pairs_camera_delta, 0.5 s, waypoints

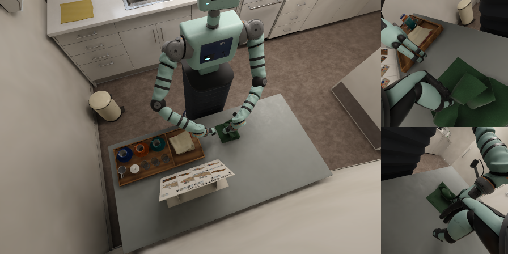R 138 51 1244, 2 39 92, 95 -30 11, 24, tips 13 21 105, 18 58 105, 3 58 105. L 277 39 1282, 34 26 90, 89 -41 -21, 0, tips 13 -29 105, 18 -41 105, 7 -41 106. Base. Camera 2066, -2 -40 -92

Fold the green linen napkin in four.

R: position x=+0 y=+0 z=+0 grip=+1 thumb thumb_x=+0 thumb_y=+0 thumb_z=+0 index index_x=+0 index_y=+0 index_z=+0 middle middle_x=+0 middle_y=+0 middle_z=+0 | L: position x=-6 y=+2 z=+0 rotation rx=-0.4 ry=-0.1 rz=-0.5 thumb thumb_x=+2 thumb_y=-27 thumb_z=-13 index index_x=-2 index_y=+17 index_z=-9 middle middle_x=-2 middle_y=+9 middle_z=-5 | base forward=+0 left=+0 turn_left=+0.0
